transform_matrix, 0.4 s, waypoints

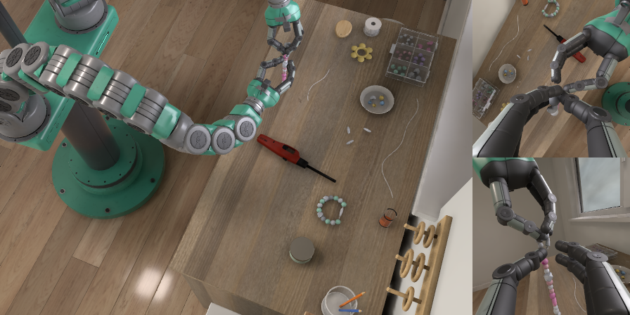R 801 105 254, 27 96 7, 95 -26 -15, 12, tips 0 -15 146, 12 14 146, -12 14 146. L 806 135 292, 29 -20 -94, -88 -43 -18, 1, tips 0 17 146, 12 8 141, -12 -9 148. Camera 982 -731 1420, -17 40 -90, 95 31 -4
right matrix: 0.127 0.953 0.275 0.801 -0.107 -0.262 0.959 0.105 0.986 -0.151 0.069 0.254; gripper: 0.012; thumb: 0.000 -0.015 0.146; index: 0.012 0.014 0.146; middle: -0.012 0.014 0.146
left matrix: 0.366 -0.884 0.290 0.806 -0.882 -0.429 -0.196 0.135 0.298 -0.184 -0.937 0.292; gripper: 0.001; thumb: 0.000 0.017 0.146; index: 0.012 0.008 0.141; middle: -0.012 -0.009 0.148

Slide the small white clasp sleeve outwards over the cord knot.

right matrix: 0.132 0.955 0.265 0.805 -0.101 -0.253 0.962 0.108 0.986 -0.154 0.064 0.257; gripper: 0.011; thumb: 0.000 -0.015 0.145; middle: -0.012 0.013 0.146
left matrix: 0.366 -0.884 0.290 0.806 -0.882 -0.429 -0.196 0.135 0.297 -0.184 -0.937 0.292; gripper: 0.000; thumb: 0.000 0.000 0.139; index: 0.012 0.010 0.140; middle: -0.012 0.019 0.132
